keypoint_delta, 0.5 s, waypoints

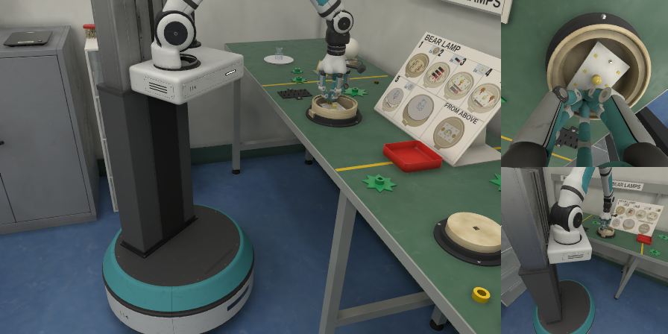R 287 530 1384, 0 100 0, -100 0 5, 8, tips 0 -12 146, 11 -4 146, 7 9 146, -7 9 146, -11 -4 146. Base. Camera 1387, 1 51 86, 100 -2 0

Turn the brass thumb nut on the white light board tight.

R499506500496501496506501504t500500501i501500501m500501501r500501501l499500501
